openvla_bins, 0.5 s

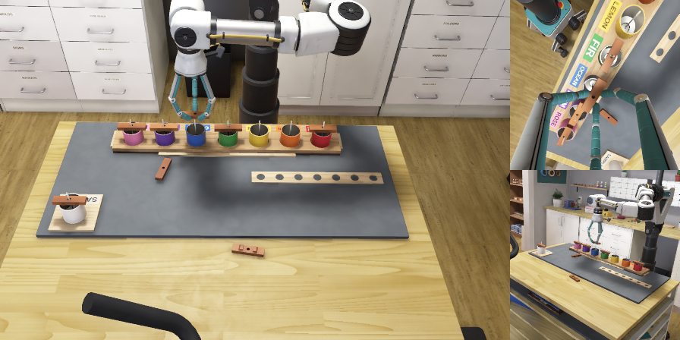R -163 -150 1281, -4 69 72, 1 72 -69, 23, tips 0 -18 199, 15 10 199, -14 11 199. Base. Camera 1818, 3 -69 -72

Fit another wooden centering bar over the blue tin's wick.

128 130 133 128 128 128 12 128 128 128 128 128 128 128 128 128 128 128 128
